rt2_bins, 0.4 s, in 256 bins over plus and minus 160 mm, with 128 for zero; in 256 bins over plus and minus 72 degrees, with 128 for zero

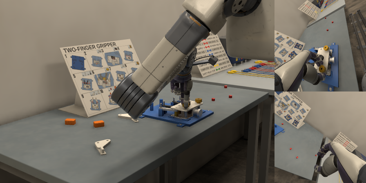R 340 -500 1130, 0 1 -100, 100 0 0, 33, tips 15 23 124, 24 71 125, 7 70 125, -10 40 66, -21 39 60. L 360 -27 872, -2 0 -100, -65 76 1, 30, tips 15 -25 124, 24 -69 126, 7 -69 125, -10 -41 66, -22 -39 59. Base. Camera -401 1024 1233, 67 -70 -24, -72 -69 -2

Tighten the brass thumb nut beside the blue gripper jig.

0 128 128 128 128 128 128 168 128 128 128 128 128 128 128 128 128 128 128 128 128 128 128 128 128 128 128 128 210 177 128 128 128 128 128 128 128 128 128 128 128 128 128 128 128 128 128 128
